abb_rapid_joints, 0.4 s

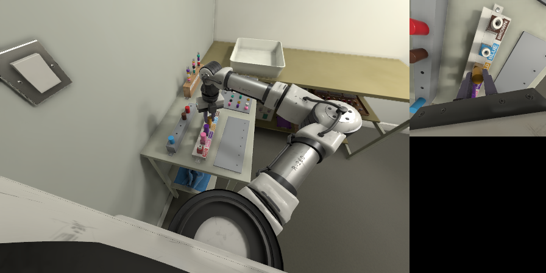R joints 40 100 -88 109 -80 89 37, 693 124 78, 0 0 -100, 53 -85 0, 23. Torso joints 541. Camera 242 20 544, 59 16 -79, 27 -96 0
MoveAbsJ [40.0,99.7,-87.9,109.3,-80.1,88.8,37.3], vmax, fine, tool0;
g_MoveTo 22.9;
Set_torso [540.6];

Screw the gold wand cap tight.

MoveAbsJ [40.1,103.6,-90.7,109.4,-77.3,84.9,91.4], vmax, fine, tool0;
g_MoveTo 16.8;
